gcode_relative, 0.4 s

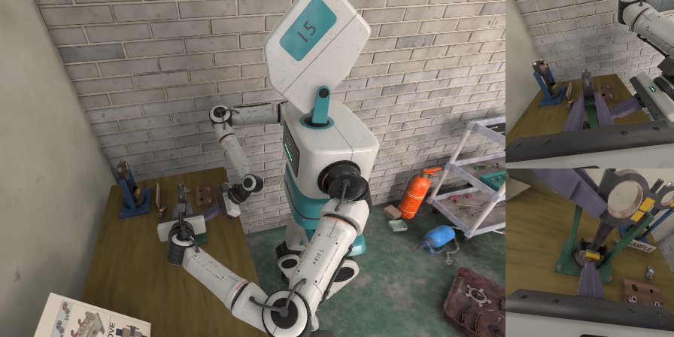R 465 -14 898, 77 -1 -63, 15 -97 20, 0. L 510 25 1014, 13 -93 -35, -99 -14 0, 23. Base. Camera 329 670 1648, -8 -79 -61, -99 11 -2

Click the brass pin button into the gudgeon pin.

T1 G91 G1 X5.5 Y0.6 Z0.4
T2 G91 G1 X0.0 Y0.0 Z0.0 A0.0 B0.0 C0.0 S0.0
